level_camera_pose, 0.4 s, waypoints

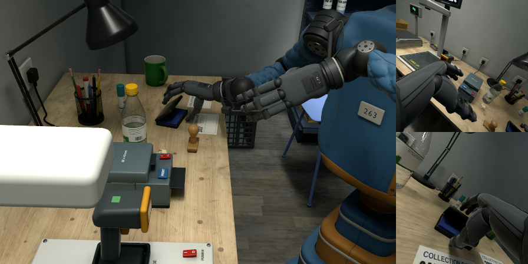R -48 628 1128, -56 81 17, -77 -59 24, 73, tips 17 2 123, 28 92 125, 6 92 124, -17 92 121. L 142 391 777, -61 58 54, 66 -1 75, 94, tips 17 9 123, 29 -101 125, 6 -102 125, -17 -101 121. Camera 673, 1 53 85, 100 -2 0
R488657532444581517423441524073t500500500i500500500m500500500r500500500 L536598444439558554566499575094t500500500i500500500m500500500r500500500

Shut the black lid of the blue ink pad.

R489657532448584516420446525076t500499500i500501500m500501500r500501500
